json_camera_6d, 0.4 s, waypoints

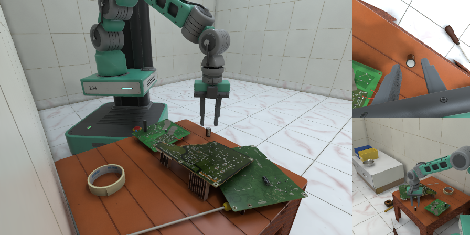R 116 15 649, 1 91 41, 99 3 -10, 36. Camera 686, -2 -91 -41
{"arm": {"position": [0.116, 0.015, 0.649], "rotation": [0.102, -0.411, 0.906, 0.995, 0.032, -0.098], "gripper": 0.036}}

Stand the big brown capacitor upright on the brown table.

{"arm": {"position": [0.117, 0.047, 0.664], "rotation": [0.102, -0.407, 0.908, 0.995, 0.026, -0.100], "gripper": 0.031}}
